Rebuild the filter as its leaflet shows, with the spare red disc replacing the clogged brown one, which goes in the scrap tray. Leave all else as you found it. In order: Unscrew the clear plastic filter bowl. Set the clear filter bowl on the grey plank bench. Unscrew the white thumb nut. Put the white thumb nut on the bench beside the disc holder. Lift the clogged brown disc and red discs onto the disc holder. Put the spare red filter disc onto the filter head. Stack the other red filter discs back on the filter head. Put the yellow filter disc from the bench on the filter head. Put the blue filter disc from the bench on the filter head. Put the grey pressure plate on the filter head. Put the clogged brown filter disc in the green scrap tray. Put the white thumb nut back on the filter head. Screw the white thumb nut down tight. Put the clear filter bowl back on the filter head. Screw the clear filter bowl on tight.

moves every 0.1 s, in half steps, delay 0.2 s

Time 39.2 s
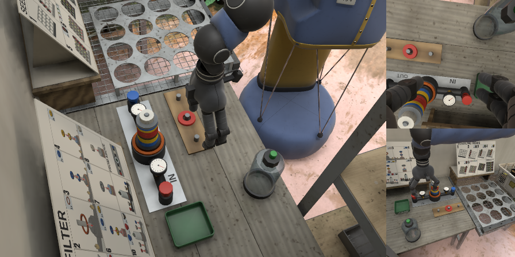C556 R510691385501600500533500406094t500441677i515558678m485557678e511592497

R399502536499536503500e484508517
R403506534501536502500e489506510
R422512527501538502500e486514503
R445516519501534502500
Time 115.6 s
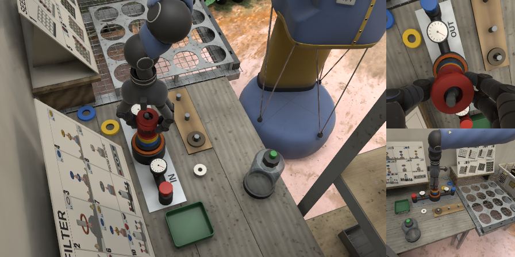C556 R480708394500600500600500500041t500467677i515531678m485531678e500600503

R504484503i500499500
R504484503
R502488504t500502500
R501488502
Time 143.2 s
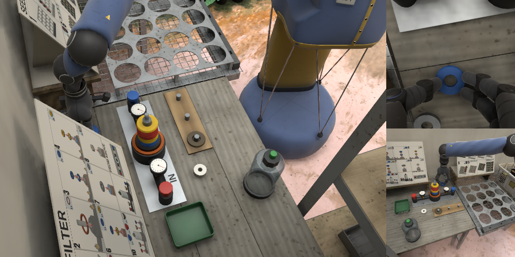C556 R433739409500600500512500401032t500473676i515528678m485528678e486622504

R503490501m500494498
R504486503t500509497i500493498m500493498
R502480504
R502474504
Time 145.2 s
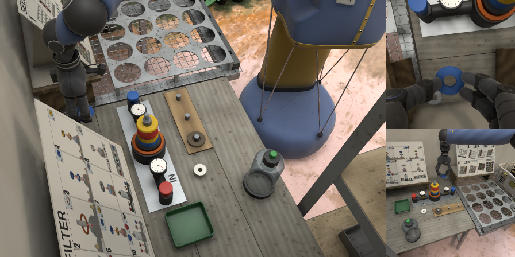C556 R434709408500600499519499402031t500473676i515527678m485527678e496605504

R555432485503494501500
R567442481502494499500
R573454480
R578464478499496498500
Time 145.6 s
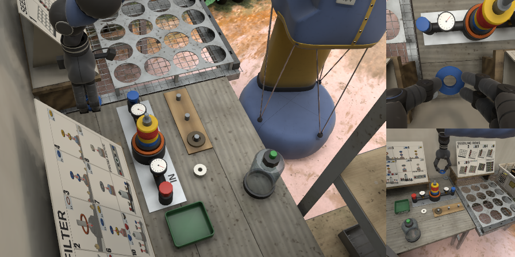C556 R445695405500600500524500403031t500473676i515527678m485527678e503597503

R582474476500494500500
R584482475500494500500
R584488475499494498500
R583492478499494498500
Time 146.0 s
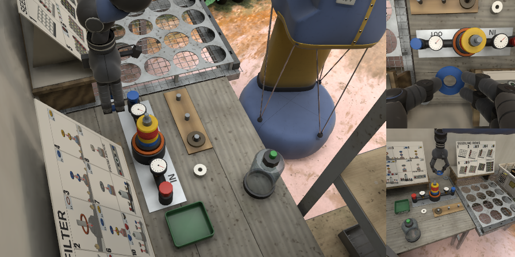C556 R461689400499600500527501404031t500473676i515527678m485527678e507592503

R571494481499494498500
R560496485499494498500e512496485
R540496491499494498500e511496486
R526496493e504502487
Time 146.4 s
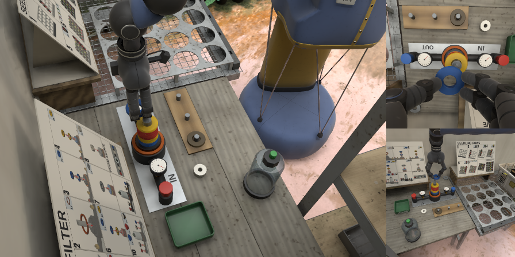C556 R476689395500600500531500405031t500473676i515527678m485527678e510589503

R513496498500498500500e497506490
Re497508490
hold
R502496504499500498500
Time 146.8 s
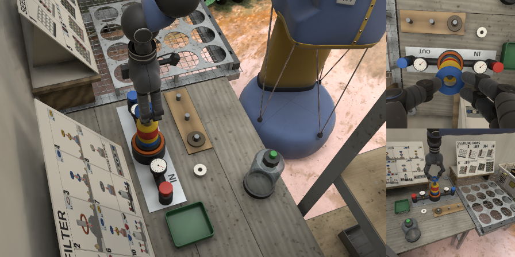C556 R480689394499600500533501406031t500473676i515527678m485527678e511588502

hold
R504502503
R504510503
R504518503
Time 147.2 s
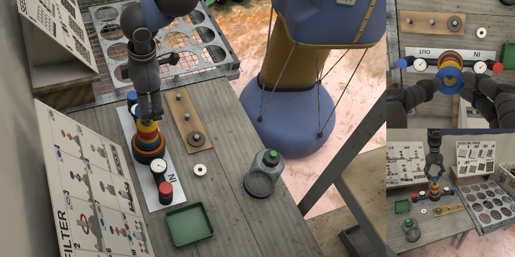C556 R480689394500600500533500406031t500473676i515527678m485527678e510589503

R504524503
R502526504
R502524504
R502524504
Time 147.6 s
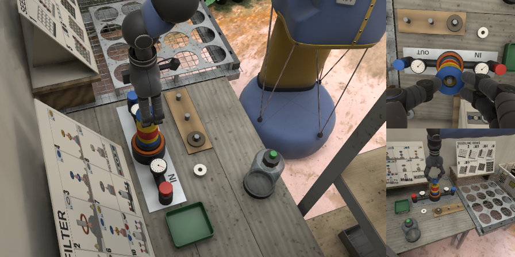C556 R480695394500600500533500406031t500473676i515527678m485527678e508591503

R504524503
R504520503
R502512504
R502504504
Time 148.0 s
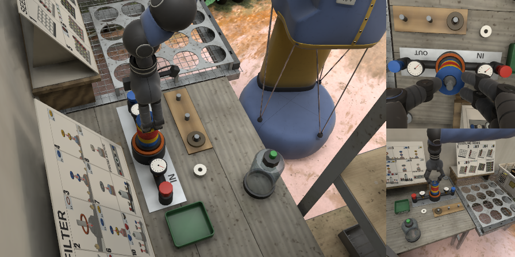C556 R480700394500600500533500406031t500473676i515527678m485527678e506594503

hold
hold
R503498501500498500500t500503500i500499500m500499500
R503498501500496500500t500475507i500521505m500521505
R502498504500496500500t500446505i500548505m500548505
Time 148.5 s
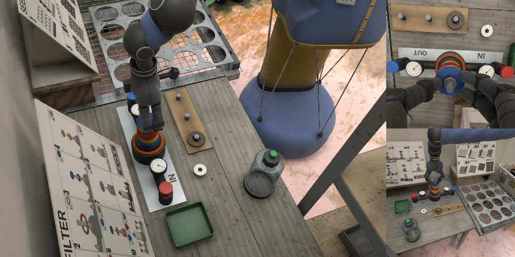C556 R480701394500600500533500406031t500473676i515527678m485527678e505594503

R502496504t500437499i500557499m500557499
R501488502t500456493i500537496m500538496
R501472502t500483495i500520495m500521495
R502452504t500495497
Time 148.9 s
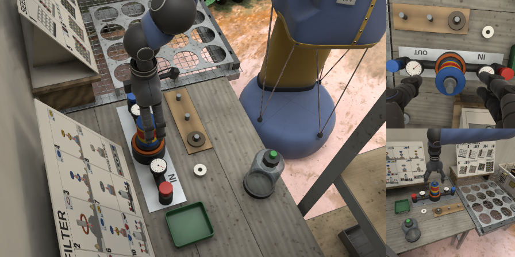C556 R480701394500600500535500406137t500418680i515578682m485577682e506594503

R499440507t500499499
R488442515500496500500
R472456528500492500500
R455472543500482500500
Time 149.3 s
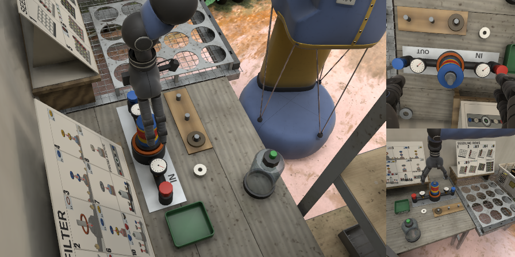C556 R479692395500600500536500407152t500408676i515590679m485590679e509589504

R444486553500472500500
R438496554499464498500
R435502549499464498500
R428510535498464501500
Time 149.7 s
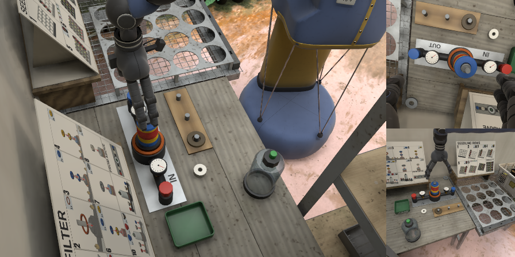C556 R469687404501600499550499413152t500407676i515590679m485590679e508587511

R424518519498464501500e497512477
R426524504500464500500
R427528493498464501500
R428532487498464501500
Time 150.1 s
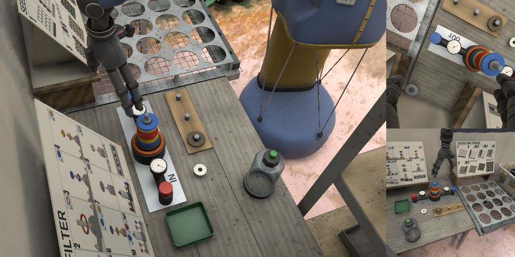C556 R453691409503600499572497430152t500407676i515590679m485590679e508589509

R427534488498466501500
R434544489498476501500
R442554492496488502500
R455564496
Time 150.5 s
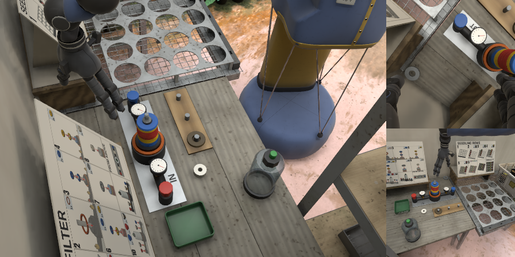C556 R437698406504600499587496451152t500407676i515590679m485590679e506596498

R473566500499500503500
R487564502499500503500
R496558502
R497556504
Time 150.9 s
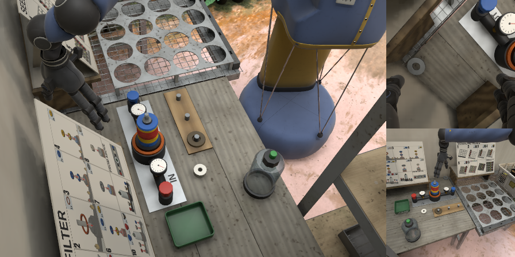C556 R429712405503600499589497454152t500407676i515590679m485590679e501605495

R496558505
R495560503
R495554503
R497542504
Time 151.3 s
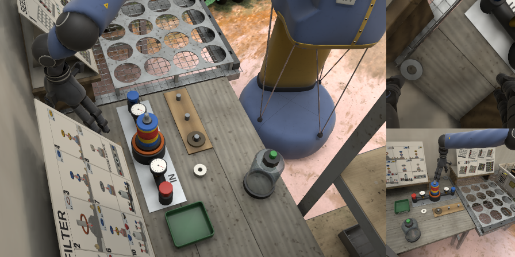C556 R427725405503600499589497454152t500407676i515590679m485590679e496611495

R498526505
R502510504
hold
hold
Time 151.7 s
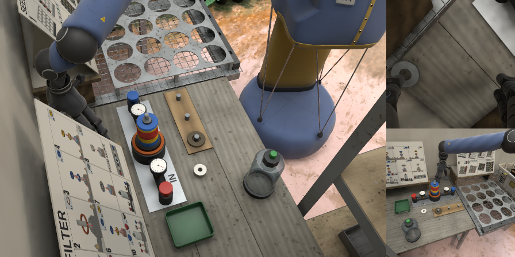C556 R426734406503600499589497454152t500407676i515590679m485590679e493615496

hold
R500502500
R500510500
R501516502
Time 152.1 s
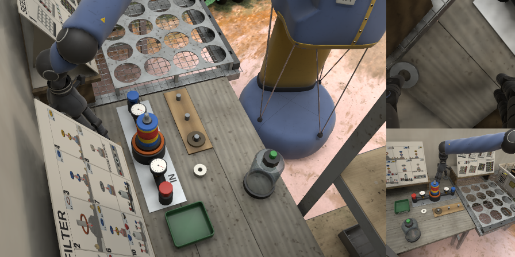C556 R426735405503600499589497454152t500407676i515590679m485590679e493615495

R501518502
R503514501
R503510501
R504504503
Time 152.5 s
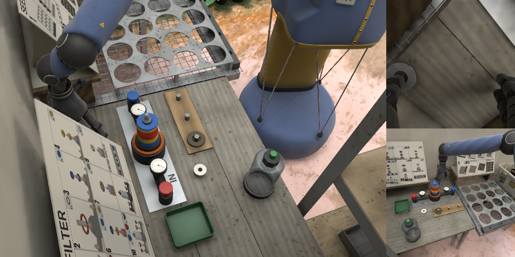C556 R426739405503600499589497454152t500407676i515590679m485590679e492617495

R502502504
hold
hold
hold
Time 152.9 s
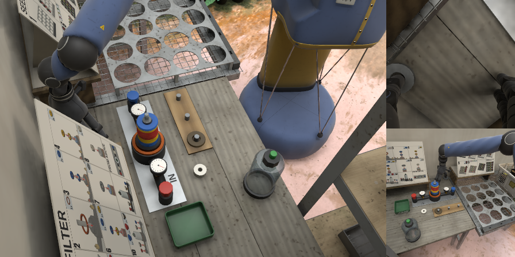C556 R426740405503600499589497454152t500407676i515590679m485590679e492618495

hold
Rt500509501i500492500m500492500
Rt500513500i500489499m500488499
Rt500512500i500490499m500490499
Rt500509499i500490499m500490499
Rt500506500i500488500m500489500
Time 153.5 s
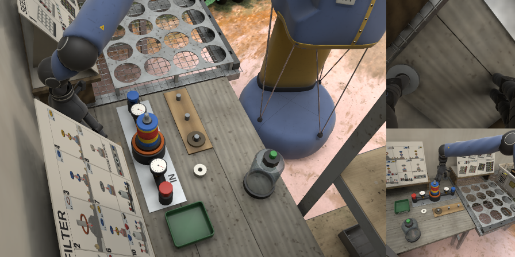C556 R426740405503600499589497454136t500420677i515579678m485579678e492618495

Rt500506500i500488500m500488500
Rt500506500i500488500m500488500
Rt500507500i500488500m500488500
Rt500508500i500488500m500488500
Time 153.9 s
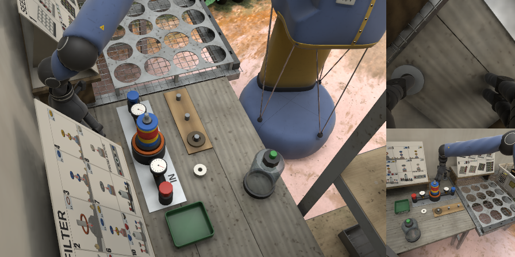C556 R426740405503600499589497454114t500428677i515565678m485565678e492618495

Rt500508500i500488500m500488500
Rt500509500i500488500m500488500
Rt500509500i500495500m500490500
Rt500510500i500495500m500495500
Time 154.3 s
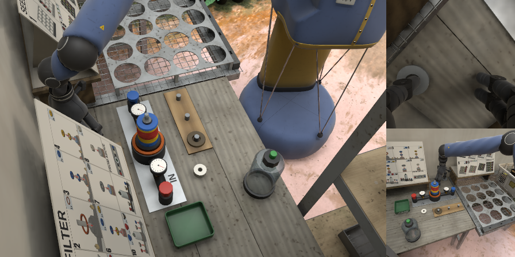C556 R426740405503600499589497454087t500439677i515548678m485548678e492618495

Rt500510500i500496500m500497500
Rt500510500m500498500
Rt500501500m500497500
Rt500504499i500494499m500494499
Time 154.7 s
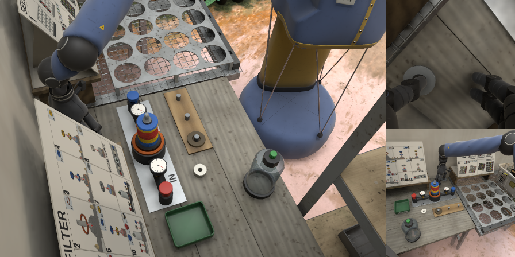C556 R426740405503600499589497454072t500450677i515545678m485545678e492618495

Rt500501500i500499500m500499500
Rt500507500i500497500m500497500
Rt500503500i500502500m500503500
R504496503i500502500m500502500
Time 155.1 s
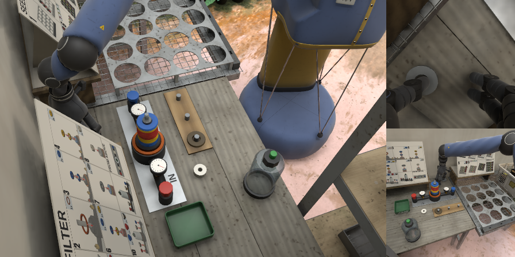C556 R426740405503600499589497454066t500453677i515542678m485541678e492618495

R507496501
R509496500
R513496498
R517496498
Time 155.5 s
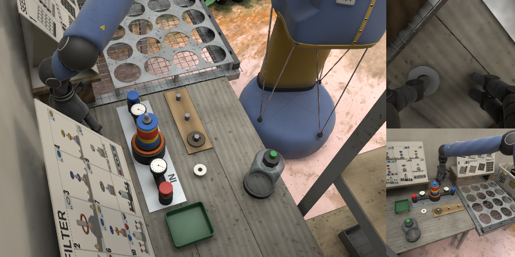C556 R427740405503600499589497454065t500455676i515543678m485543678e492618495

R521496498
R523496497
R525498496
R524498494
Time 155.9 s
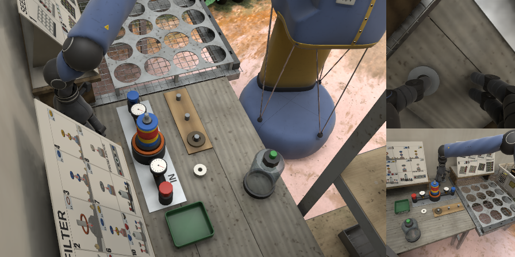C556 R430740404503600499589497454065t500455676i515543678m485543678e492617496

R525496496
R525496496
R525496496
R522496495
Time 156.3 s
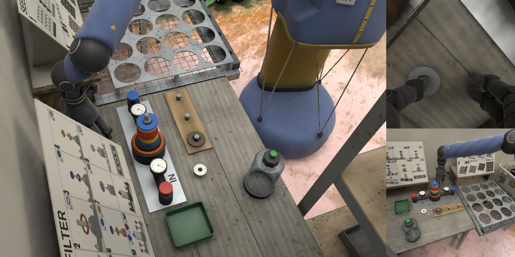C556 R435741403503600499589497454065t500455676i515543678m485543678e492616497

R519496497
R513496498
hold
hold
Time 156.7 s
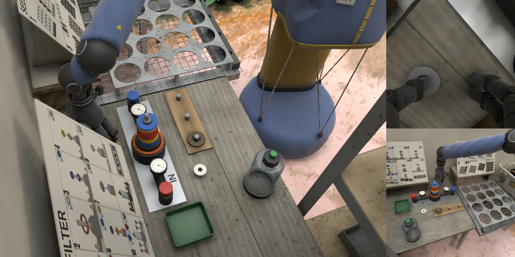C556 R439741402503600499589497454065t500455676i515543678m485543678e493615497

hold
R501488502
R501478502
R498472505
R491472509
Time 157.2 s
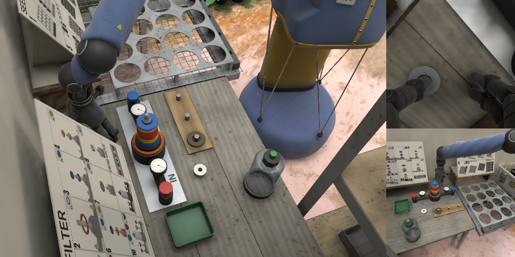C556 R439739401503600498589497454065t500455676i515543678m485543678e493614497

R480482513501500502500
R469490518502500504500
R464498521502500504500
R465500520502500504500
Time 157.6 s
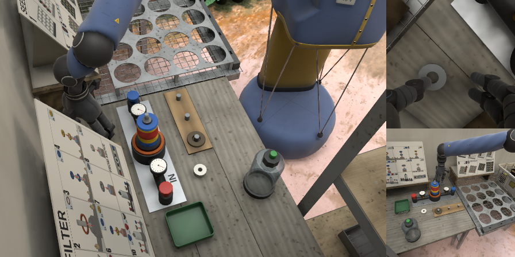C556 R434736404502600499589498454065t500455676i515543678m485543678e494613497

R474508515
R489516510
R496518506
R501514502
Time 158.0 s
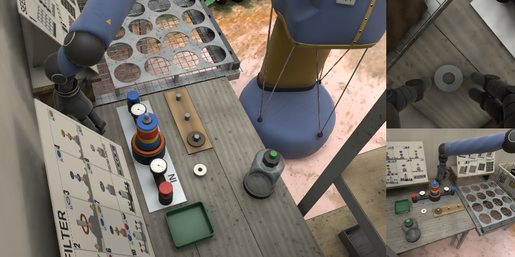C556 R429738406501600500589500454065t500455676i515543678m485543678e493615497

R503506501
hold
hold
R504494503500502500500t500504500i500496500m500496500
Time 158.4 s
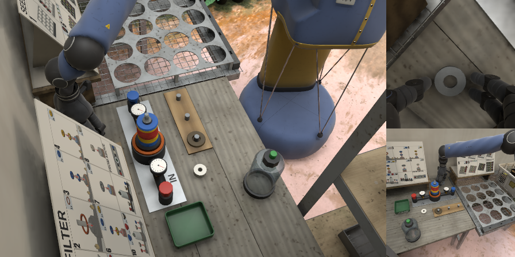C556 R428741406500600500589500454065t500455676i515543678m485543678e492616497

R504496503500504500500t500512500i500488500m500488500
Rt500512500
R502496504t500512500i500488500m500488500
Rt500504500m500497500
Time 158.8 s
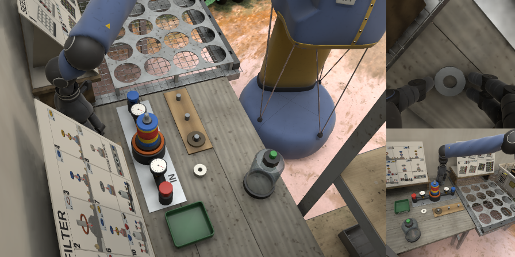C556 R428741407500600500588500452048t500464677i515535678m485534678e492616497

Rt500503499i500498499m500498499
Rt500504498m500498499
Rt500507498i500497499m500495499
Rt500506499i500496500
R503494501i500495500
